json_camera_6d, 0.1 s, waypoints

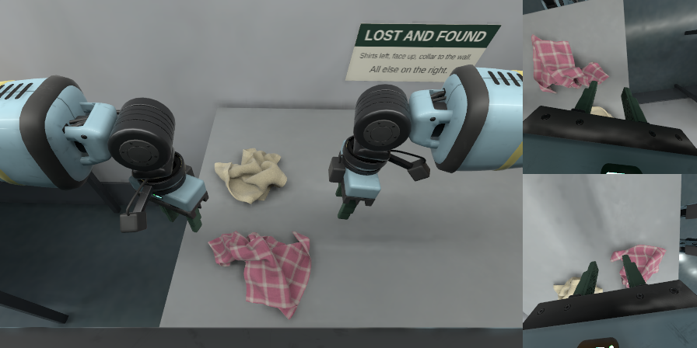R 167 58 492, 0 66 75, -13 75 -65, 44. L -148 88 462, 0 66 75, -91 -31 27, 44. Base. Head 0 49. Camera 591, 0 -66 -75
{"right": {"position": [0.167, 0.058, 0.492], "rotation": [0.991, 0.098, -0.088, -0.132, 0.749, -0.650], "gripper": 0.044}, "left": {"position": [-0.148, 0.088, 0.462], "rotation": [-0.409, 0.684, -0.603, -0.912, -0.308, 0.270], "gripper": 0.044}, "base": [0.000, 0.000, 0.000], "head": [0.001, 0.850]}

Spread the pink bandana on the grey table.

{"right": {"position": [0.161, 0.060, 0.497], "rotation": [1.000, 0.013, -0.014, -0.019, 0.754, -0.656], "gripper": 0.044}, "left": {"position": [-0.134, 0.094, 0.459], "rotation": [-0.594, 0.604, -0.532, -0.805, -0.446, 0.391], "gripper": 0.044}, "base": [0.000, 0.000, 0.000], "head": [0.006, 0.856]}
